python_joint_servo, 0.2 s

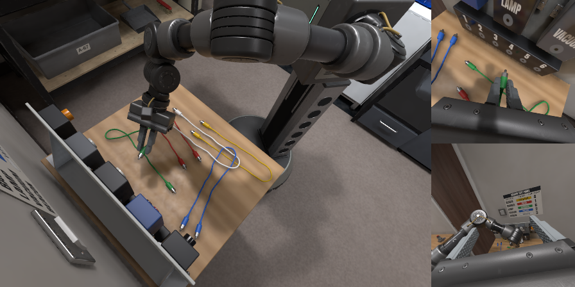R joints 115 40 -52 141 -61 -20 -23, 410 -44 544, 57 82 -7, 81 -58 -8, 110. L joints 109 7 -136 89 -73 -6 44, 629 270 93, 34 49 -80, 82 -57 -1, 14. Torso joints 698. Base. Camera 592 605 699, -23 -45 -86, -96 23 14
right.servo_j([2.002, 0.694, -0.899, 2.469, -1.067, -0.347, -0.402])
right.gripper.move(0.110)
left.servo_j([1.903, 0.127, -2.375, 1.555, -1.268, -0.113, 0.761])
left.gripper.move(0.014)
torso.move(0.698)
base.move(0.000, 0.000, 0.000)

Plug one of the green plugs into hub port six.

right.servo_j([2.003, 0.692, -0.900, 2.468, -1.067, -0.347, -0.403])
left.servo_j([1.855, 0.112, -2.341, 1.494, -1.174, -0.262, 0.504])
left.gripper.move(0.000)
